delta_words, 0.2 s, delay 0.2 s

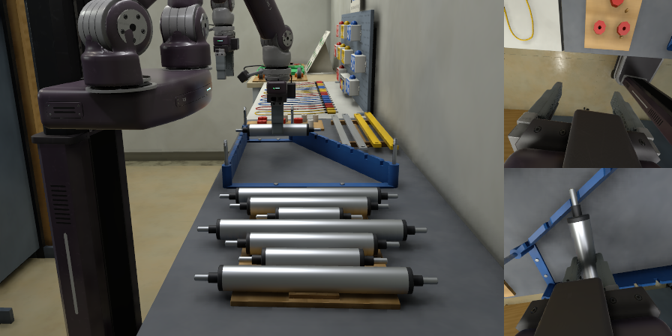R 59 259 1244, 0 100 0, -8 0 -100, 31. L -92 156 1641, 0 100 0, -20 0 -98, 94. Base. Camera 325, -1 28 96, 100 3 0

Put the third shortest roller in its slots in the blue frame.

R right 1 down 20 tipaway 0 close 31 L right 0 B500500500
